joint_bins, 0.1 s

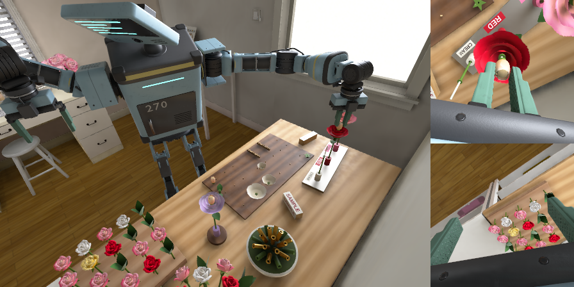R joints 25 122 17 119 129 -93 33, 320 -383 432, 0 0 -100, 0 100 0, 110. L joints 103 67 -74 62 83 -98 -31, 500 611 246, 1 0 -100, 42 91 0, 19. Torso joints 464. Base. Camera 1011 -84 780, -74 23 -63, 37 93 -9

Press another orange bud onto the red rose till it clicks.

128 128 128 128 128 128 128 255 127 129 128 130 128 129 129 0 128 128 128 128
